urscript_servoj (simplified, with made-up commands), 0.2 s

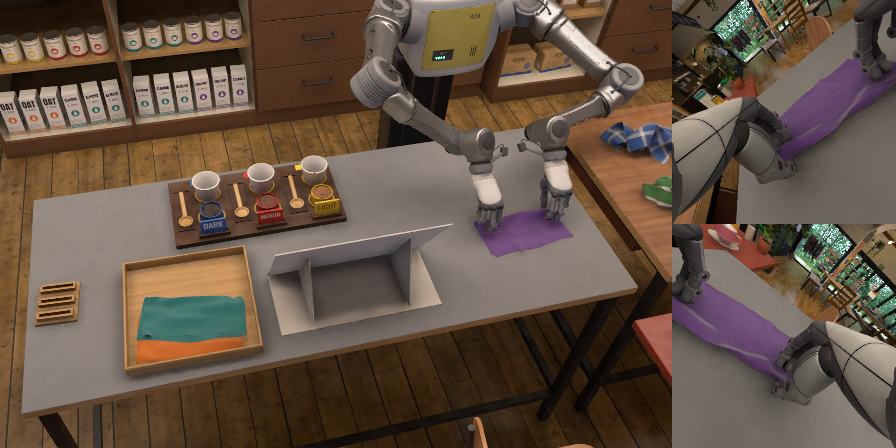R joints 92 46 -114 113 34 -59 115, 672 -92 838, 8 0 -100, 100 -2 8, 24, tips 15 30 134, 26 69 135, 7 70 135, -11 44 72. L joints 60 45 -74 112 27 -75 83, 673 98 839, 10 0 -99, -99 7 -10, 32, tips 15 -27 134, 25 -74 135, 7 -75 135, -11 -43 72. Torso joints 649. Base. Camera 1786 -899 2231, -64 21 -74, 27 96 3
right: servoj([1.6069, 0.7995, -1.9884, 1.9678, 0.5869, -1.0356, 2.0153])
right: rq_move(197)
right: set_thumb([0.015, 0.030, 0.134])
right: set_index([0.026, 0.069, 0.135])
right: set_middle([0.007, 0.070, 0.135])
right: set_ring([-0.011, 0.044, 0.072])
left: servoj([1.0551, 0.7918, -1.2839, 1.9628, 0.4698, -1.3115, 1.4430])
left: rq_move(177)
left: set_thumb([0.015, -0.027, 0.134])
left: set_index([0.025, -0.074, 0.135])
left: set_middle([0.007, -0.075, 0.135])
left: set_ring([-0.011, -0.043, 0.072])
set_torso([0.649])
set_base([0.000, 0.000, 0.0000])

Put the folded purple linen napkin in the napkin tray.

right: servoj([1.6136, 0.7942, -2.0003, 1.9554, 0.5880, -1.0226, 2.0197])
right: rq_move(255)
right: set_thumb([0.017, 0.052, 0.127])
right: set_index([0.024, 0.059, 0.132])
right: set_middle([0.006, 0.061, 0.131])
right: set_ring([-0.011, 0.044, 0.069])
left: servoj([1.0540, 0.7903, -1.2845, 1.9583, 0.4688, -1.3080, 1.4422])
left: rq_move(197)
left: set_thumb([0.015, -0.031, 0.134])
left: set_index([0.025, -0.070, 0.135])
left: set_middle([0.007, -0.070, 0.135])
left: set_ring([-0.011, -0.044, 0.071])
set_base([0.000, 0.000, 0.0001])
